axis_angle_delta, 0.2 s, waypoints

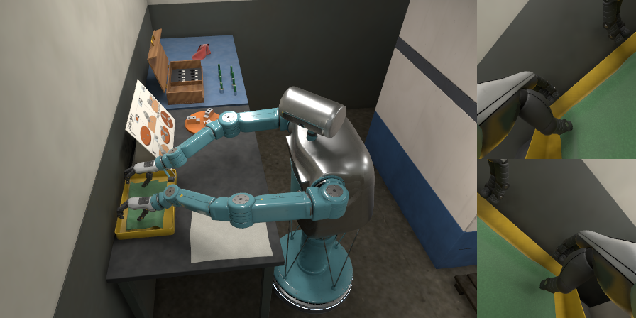R 835 -108 51, 52 0 -86, 86 0 52, 53, tips 15 12 125, 21 79 126, 4 81 126. L 833 73 48, 51 0 -86, -86 0 -51, 53, tips 15 -12 124, 21 -82 125, 4 -79 125. Base. Camera 487 930 1089, -7 -74 -67, -99 11 -1

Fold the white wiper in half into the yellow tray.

right position: -1.0 0.1 3.0; rotation: 0.47 -0.88 -0.01 0.2; gripper: 5.8; thumb: 0.0 -0.2 0.0; index: 0.0 0.5 0.0; middle: 0.0 0.2 0.0
left position: -1.0 0.1 3.0; gripper: 5.7; thumb: 0.0 0.2 0.0; index: 0.0 -0.1 0.0; middle: 0.0 -0.4 0.0
base: 0.0 0.0 0.0
